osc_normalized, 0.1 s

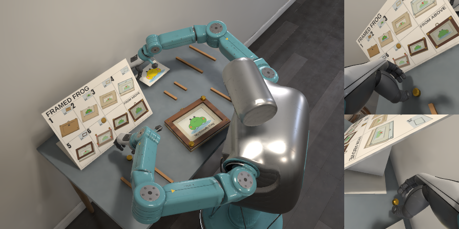R 703 -236 81, 5 2 -100, 91 41 5, 35, tips 14 22 124, 24 71 125, 7 72 126. L 560 143 79, 7 -1 -100, -99 11 -7, 34, tips 15 -22 124, 24 -71 125, 7 -71 125. Base. Camera 150 722 1234, 21 -56 -80, -94 -33 -1

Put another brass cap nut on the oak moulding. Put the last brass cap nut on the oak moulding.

[0.041, -0.001, -0.003, 0.000, 0.002, 0.032, 0.28, 0.000, 0.000, 0.000, 0.000, 0.000, 0.000, 0.000, 0.000, 0.000, 0.003, 0.004, -0.003, 0.000, 0.000, 0.000, 0.29, 0.000, 0.000, 0.000, 0.000, 0.000, 0.000, 0.000, 0.000, 0.000, 0.000, 0.000, 0.000]
